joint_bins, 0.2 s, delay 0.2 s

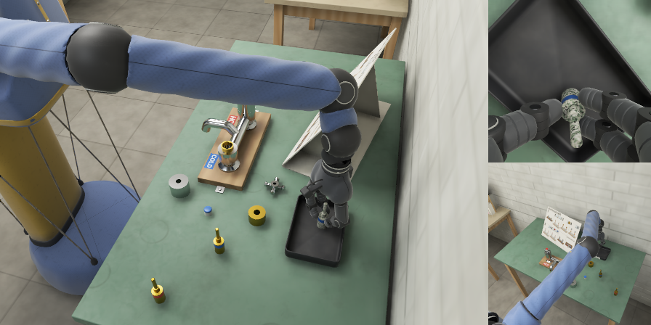R joints 104 20 -130 51 -69 33 -8, 1019 -329 48, -2 2 -100, -64 77 3, 12, tips 0 -18 175, 15 18 177, -15 15 177. Torso joints 649. Base. Camera 977 -978 894, -16 68 -72, 98 20 -3

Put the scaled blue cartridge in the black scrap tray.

128 129 129 128 128 128 129 23 128 120 130 128 136 130 128 134 130 128 128 128 128
